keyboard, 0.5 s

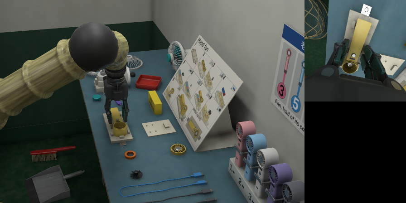R -119 876 1363, 0 100 1, 97 0 25, 44. Base. Camera 929, 1 51 86, 100 -2 0

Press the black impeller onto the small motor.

> d13 r65 s45 B 0 0 -0.1
